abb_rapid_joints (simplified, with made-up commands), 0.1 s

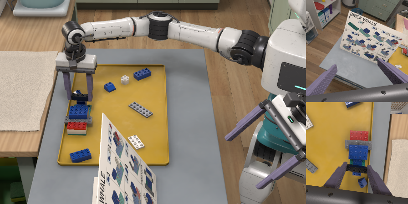R joints -22 88 33 58 -98 99 -57, 299 -735 85, -2 -1 -100, 39 -92 0, 62. L joints 108 21 -75 86 96 -73 43, 541 -53 323, 38 -52 -76, -51 -81 30, 128. Torso joints 342. Base. Camera 1401 172 1185, -68 -38 -62, -49 87 1
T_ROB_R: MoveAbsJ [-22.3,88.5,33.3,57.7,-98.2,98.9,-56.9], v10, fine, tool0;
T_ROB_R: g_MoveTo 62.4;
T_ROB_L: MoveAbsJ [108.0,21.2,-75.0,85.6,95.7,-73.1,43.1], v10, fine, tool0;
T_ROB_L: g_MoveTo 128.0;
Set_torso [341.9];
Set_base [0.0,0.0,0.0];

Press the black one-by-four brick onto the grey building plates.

T_ROB_R: MoveAbsJ [-33.9,99.7,27.2,56.4,-79.5,88.4,-55.9], v500, fine, tool0;
T_ROB_R: g_MoveTo 52.4;
T_ROB_L: MoveAbsJ [108.0,21.1,-74.9,85.5,95.7,-73.1,43.0], v10, fine, tool0;
